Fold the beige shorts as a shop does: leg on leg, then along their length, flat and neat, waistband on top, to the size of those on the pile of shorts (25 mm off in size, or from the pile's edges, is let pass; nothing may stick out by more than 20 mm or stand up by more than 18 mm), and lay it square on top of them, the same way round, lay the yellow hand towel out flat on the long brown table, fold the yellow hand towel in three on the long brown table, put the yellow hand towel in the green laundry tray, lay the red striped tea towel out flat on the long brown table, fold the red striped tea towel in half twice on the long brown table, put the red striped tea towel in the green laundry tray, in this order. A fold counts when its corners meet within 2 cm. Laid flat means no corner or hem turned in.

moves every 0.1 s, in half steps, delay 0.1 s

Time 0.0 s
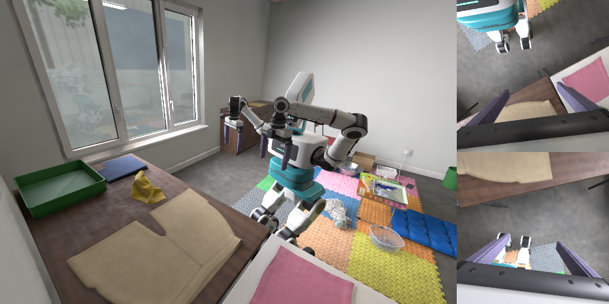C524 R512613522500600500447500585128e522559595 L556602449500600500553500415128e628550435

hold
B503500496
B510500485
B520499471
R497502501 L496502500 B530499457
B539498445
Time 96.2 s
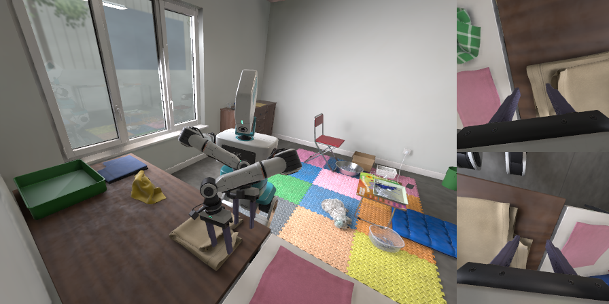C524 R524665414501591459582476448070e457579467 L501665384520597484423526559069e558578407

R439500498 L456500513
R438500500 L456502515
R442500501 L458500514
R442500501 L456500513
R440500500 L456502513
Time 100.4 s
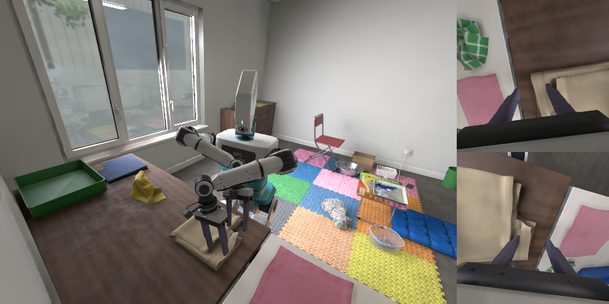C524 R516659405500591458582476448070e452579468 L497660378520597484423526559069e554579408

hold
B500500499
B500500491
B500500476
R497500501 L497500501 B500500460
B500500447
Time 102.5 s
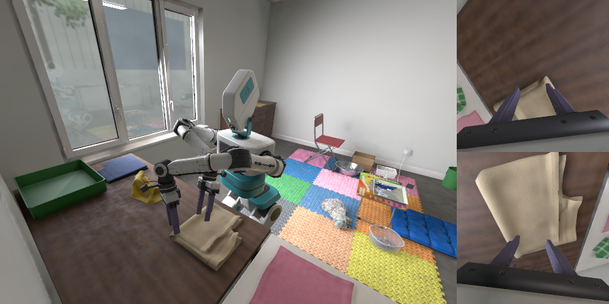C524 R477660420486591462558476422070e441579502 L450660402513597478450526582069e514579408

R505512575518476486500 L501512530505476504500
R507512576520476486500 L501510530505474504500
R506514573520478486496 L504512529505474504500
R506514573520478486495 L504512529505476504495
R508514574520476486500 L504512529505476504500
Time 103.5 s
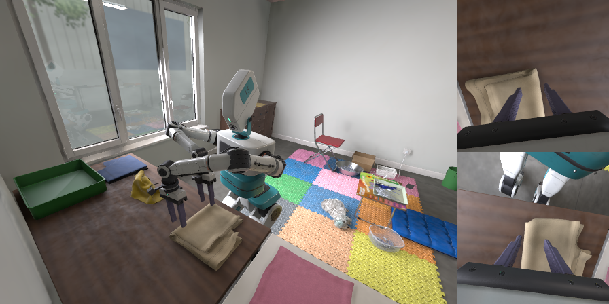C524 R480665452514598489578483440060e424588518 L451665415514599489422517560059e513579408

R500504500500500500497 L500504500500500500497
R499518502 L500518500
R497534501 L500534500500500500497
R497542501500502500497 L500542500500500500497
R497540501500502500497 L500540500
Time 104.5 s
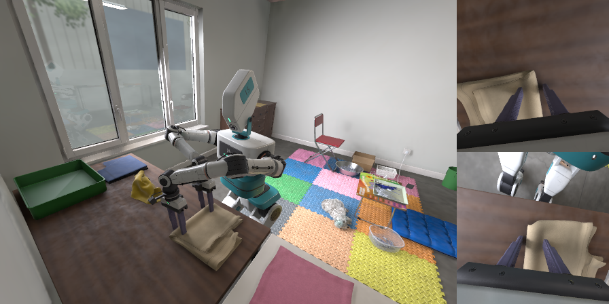C524 R479677453514598489578483440054e423593516 L451677415514599490422517560053e511585407

R500512500500500500497 L500512500500500500497
R503510499 L503508499
R503510497500500500497 L506508496500500500497
R506510496 L507508494
R507508494 L508506495501500498497
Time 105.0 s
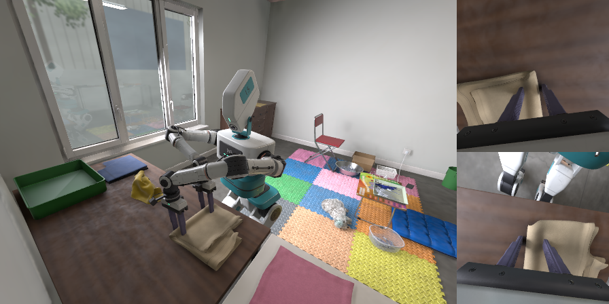C524 R479678453512599490578484439052e424593515 L451678415513599490422516560048e511585407

R512508492498498495497 L509506493
R513506490 L507506492498500499497
R509506493497500497497 L509504493
R512506492 L509504493499500497497
R509506493499500497497 L507504492501500498500
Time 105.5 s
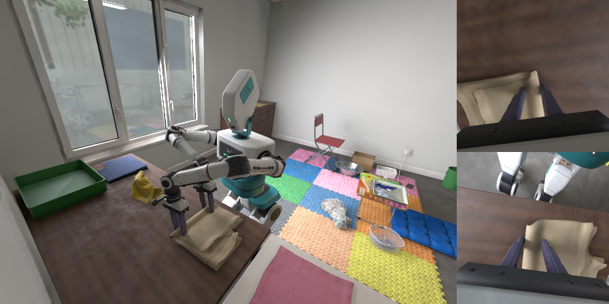C524 R480678452513599490578484439047e425594514 L453678414513599489422517560039e513585406

R512506492 L507504494500500500497
R509504493499500497497 L507504494
R512504492 L507502494500500500497
R508504495498498499497 L507502492
R507504494 L507502494500500500497
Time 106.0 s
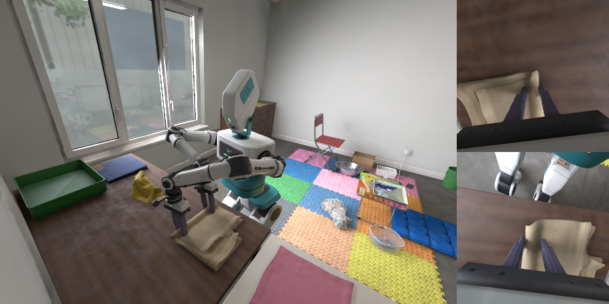C524 R482678450513599490578483439039e425594513 L454678413513599489422517560033e514584405

R504502495501500498497
L501504496500500500497
R501504498500500500497
L501504498500500500497
R500504500500500500497
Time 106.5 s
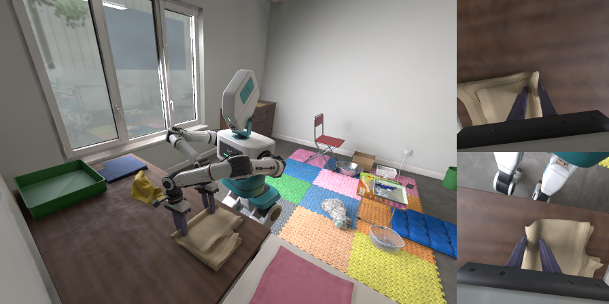C524 R483678450514598489578483440033e426594512 L455678412513599489422517560025e515584404

L500504500500500500497
R499504502500500500497
L501504498500500500497
R500504500502500501497
L501504498500500500497
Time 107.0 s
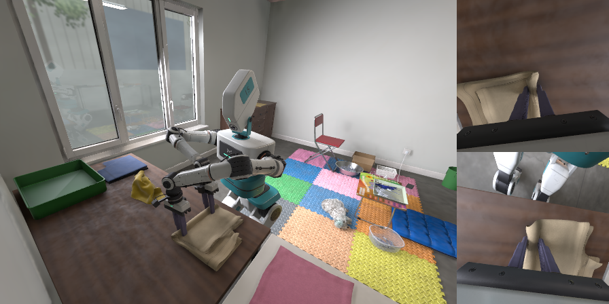C524 R483678450514598489578482440027e426594513 L455677412513599489422517560021e514584405

R500504500500500500497
L501504498500500500497
R500504500502500501497
L501506498500500500497
R500504500500500500497
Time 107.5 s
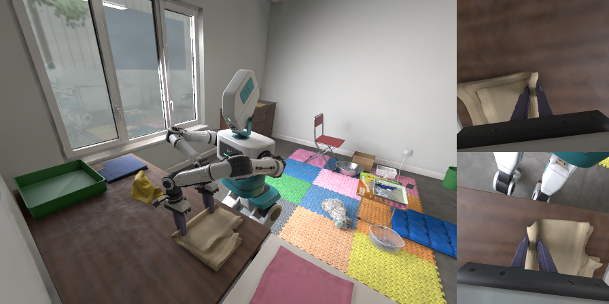C524 R483677450514598489578482440023e426594512 L455677412513599489422517560016e515584405

L501506498501500498497
R500506500500500500497
L501506498500500500497
R500504500502500501497
L501506498500500500497
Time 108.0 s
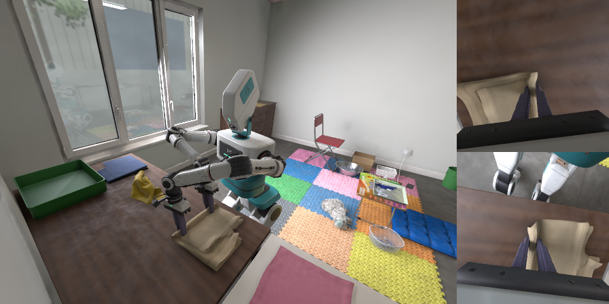C524 R483677450514598489578482440018e426594513 L455677412514598489422517560015e514584405

R500506500500500500497 L501506498500500500497
L501506498500500500497
R500506500502500501497 L501506498500502500497
R500506500502500501497 L501506498500502500497
R500504500500500500497 L501504498
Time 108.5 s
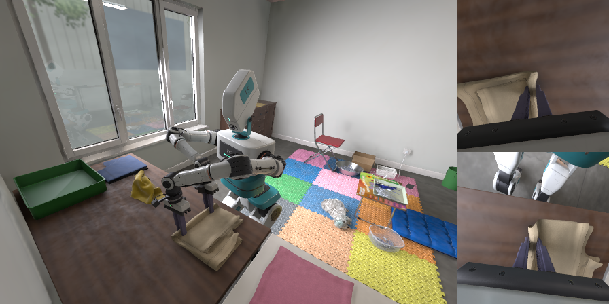C524 R483677450514598489578482440017e426594512 L455677412514598489422517560015e514584405

R500498500500500500497 L501498498500500500497
R500490500502500501497 L501490498500500500497
R500484500502500501497 L501484498500500500497
R500480500500500500497 L500480500500500500497
R500480500500500500497 L500480500500500500497
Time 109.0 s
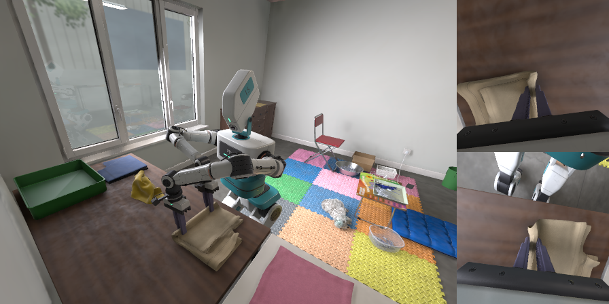C524 R483675450513599489578483440016e426593512 L455675412514598489422517560014e515583405

R500478500500500500497 L500478500502500501497
R500470500502500501497 L501470498503500503497e513480501
R500462500505500504497e512470496 L501462498502500505497
R502460501506500507497 L500458500504500506497
R503458499504500506497 L500458500504500506497
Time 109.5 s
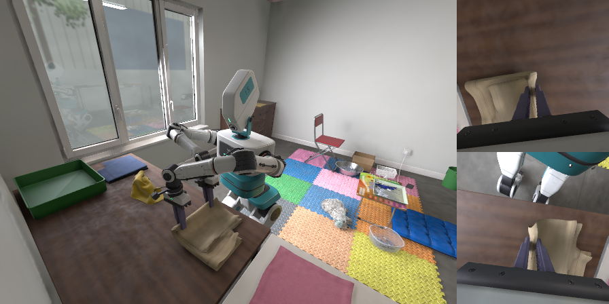C524 R483665450511599492578486439016e428586512 L455665412510599492421513561013e519578404

R500460500504500506497 L500460500504500506497
R499460502506500507497 L500458500504500506497
R503458499506500507497 L501458498504500506497
R503458499504500506497 L500460500505500504497
R500458500504500506497 L500460500505500504500
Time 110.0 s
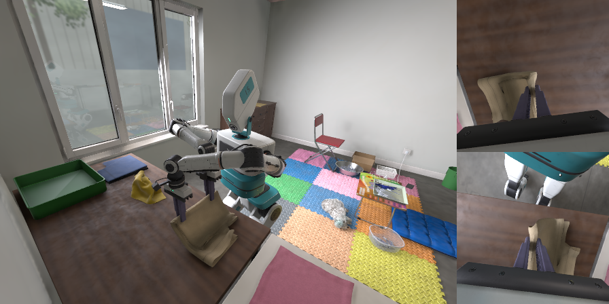C524 R483655449506600496579493439015e432581511 L455655412505600495421507561012e524574403

R500460500504500506497 L501458498504500506497
R502460501504500506497 L502458501506500507500
R500458500504500506497 L500458500504500506500
R499456502503500503497 L498456499
R497454501502500501497 L497454501
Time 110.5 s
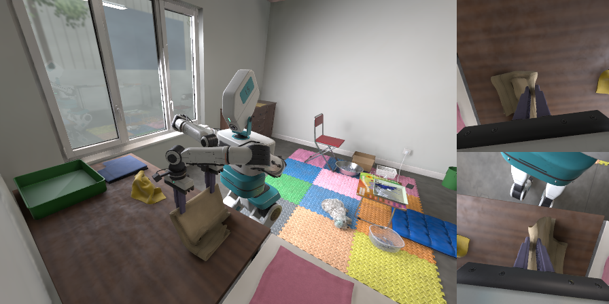C524 R483643449500600500579500439015e437575509 L455643412500600500421500561012e529571401

R497454501500500500497 L497454503500500500500
R497454503500500500497 L497454503
R497454503500500500497 L497454501
R497454501500500500497 L499452502
R499452502500500500497 L499454502
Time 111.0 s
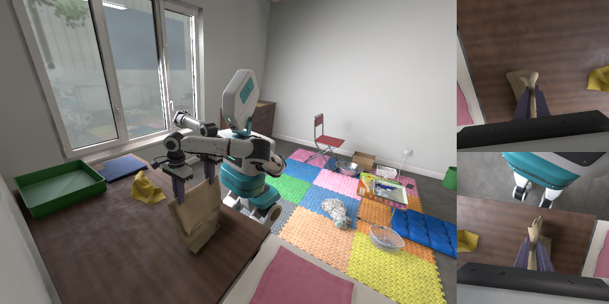C524 R482631450500600500579500439015e439570511 L455631412500600500421500561012e530567404

R499454504502500501497 L497454503
R497454501 L497454503
R497454501500500500497 L497452501
R497454503500500500497 L497454501
R497452503500500500497 L497454503
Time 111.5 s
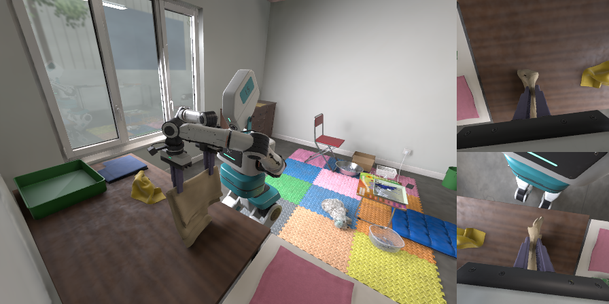C524 R482618450500600500579500439015e442565512 L454618413500600500421500561012e528564408

R499454502500500500497 L497452501
R499458502 L497456501
R499474502 L499474502e496490516
R500490500500500500497 Le501494509
R500498500500500500497
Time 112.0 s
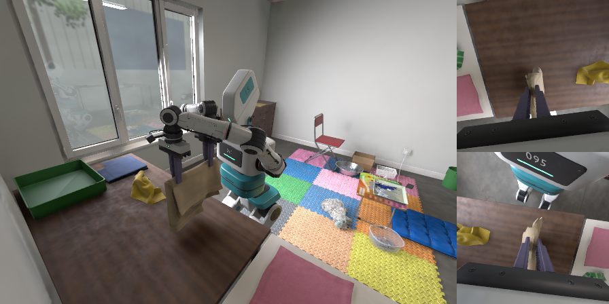C524 R481608451500600500579500439015e445562513 L454608414500600500421500561011e526561413

R500500500500500500497 L499500497500500500497
R500500500500500500497 L500500500500500500506
L500500500
R500500500500500500497
hold
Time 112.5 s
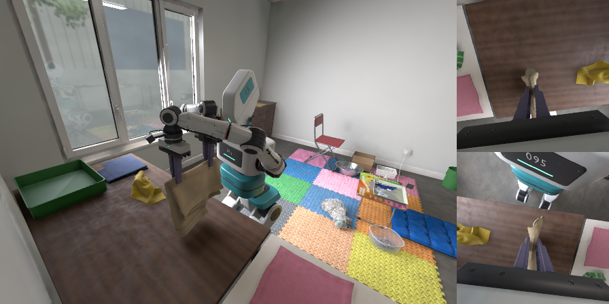C524 R481608451500600500579500439015e445562513 L454608413500600500421500561011e526561413

hold
hold
hold
hold
hold
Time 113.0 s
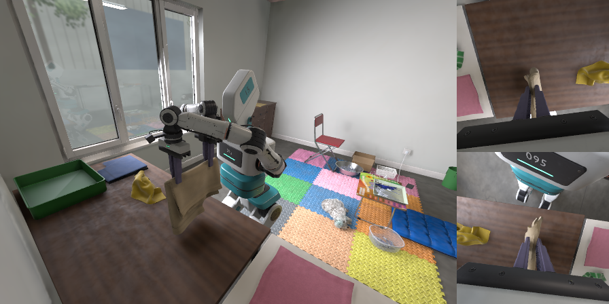C524 R481608451500600500579500439015e445562513 L453608413500600500421500561011e526561413

hold
hold
hold
hold
hold
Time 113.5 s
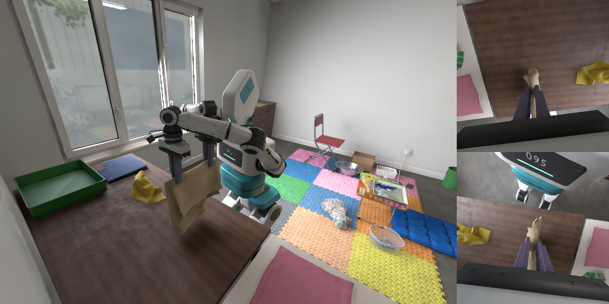C524 R481608451500600500579500439015e445562513 L454608413500600500421500561011e526561413

hold
hold
hold
hold
hold
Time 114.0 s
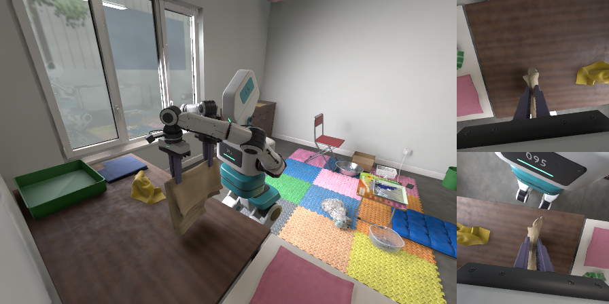C524 R481608451500600500579500439015e445562513 L454608413500600500421500561011e526561413

hold
hold
hold
hold
hold
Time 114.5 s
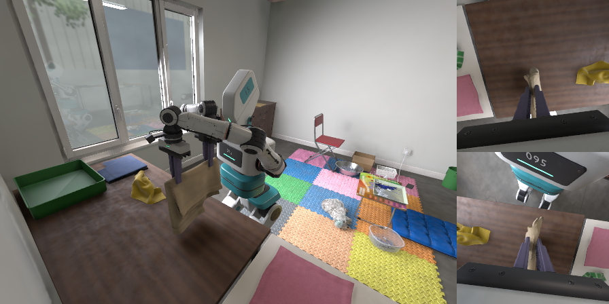C524 R481608451500600500579500439015e445562513 L454608413500600500421500561011e526561413

hold
hold
hold
hold
hold
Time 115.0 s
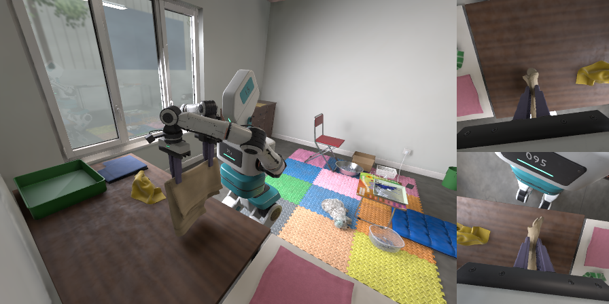C524 R481608451500600500579500439015e445562513 L454608413500600500421500561011e526561413

hold
hold
hold
hold
hold
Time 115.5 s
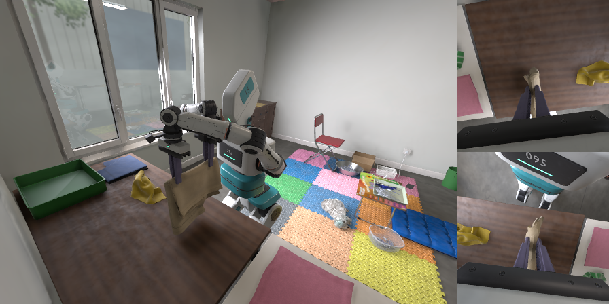C524 R481608451500600500579500439015e445562513 L454608413500600500421500561011e526561413

hold
hold
hold
hold
hold
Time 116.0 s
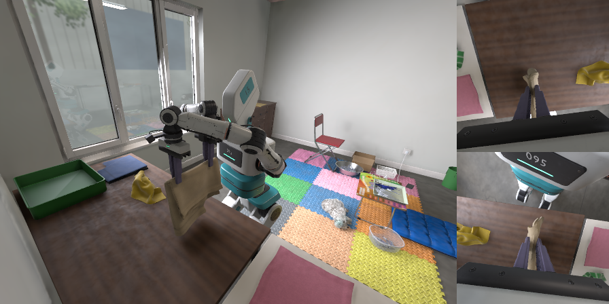C524 R481608451500600500579500439015e445562513 L454608413500600500421500561011e526561413

hold
hold
hold
hold
hold
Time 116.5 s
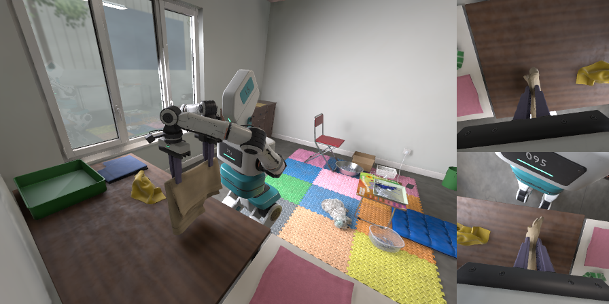C524 R481608451500600500579500439015e445562513 L454608413500600500421500561011e526561413

hold
hold
hold
hold
hold
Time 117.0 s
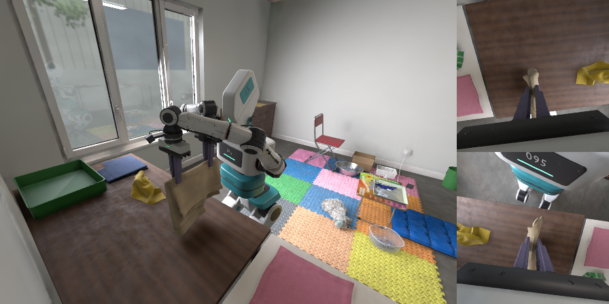C524 R481608451500600500579500439015e445562513 L454608413500600500421500561011e526561413

hold
hold
hold
R500500500500500500497
hold
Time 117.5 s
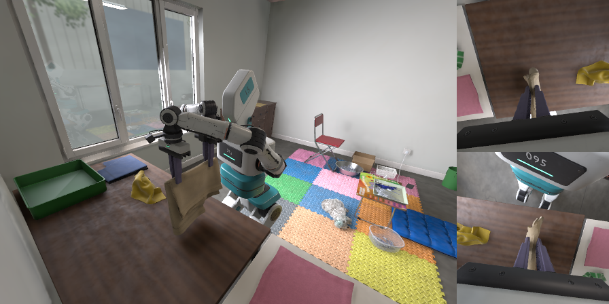C524 R481608451500600500579500439015e445562513 L454608413500600500421500561011e526561413

R502500501500500500497
R502498501500500500497
hold
hold
hold
hold
